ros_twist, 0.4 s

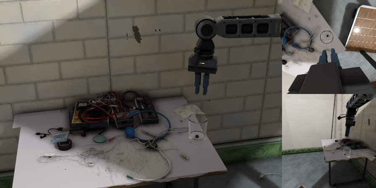R 658 -47 622, -3 10 -99, -96 -30 0, 16. Camera 106 1113 1275, 51 -73 -46, -83 -56 -2

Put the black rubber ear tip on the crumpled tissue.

twist: {linear: {x: -0.002, y: -0.001, z: -0.032}, angular: {x: 0.00, y: 0.00, z: 0.00}}
gripper: {position: 0.016}
